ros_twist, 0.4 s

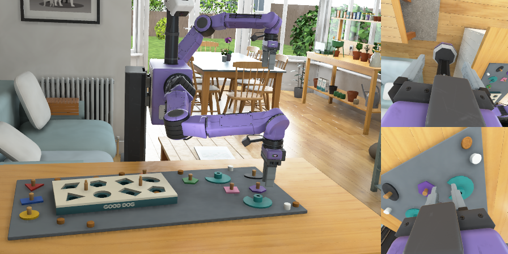R 337 -655 74, -1 1 -100, -7 -100 -1, 33. L 530 94 367, 0 0 -100, 0 -100 0, 94. Base. Camera -147 -2098 658, 14 96 -26, 99 -13 5

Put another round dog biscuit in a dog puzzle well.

right_twist: {linear: {x: 0.121, y: -0.101, z: -0.009}, angular: {x: 0.01, y: 0.00, z: -0.05}}
right_gripper: {position: 0.033}
left_twist: {linear: {x: 0.000, y: 0.000, z: 0.000}, angular: {x: 0.00, y: 0.00, z: 0.00}}
left_gripper: {position: 0.094}
cmd_vel: {linear: {x: 0.000, y: 0.000}, angular: {z: 0.000}}
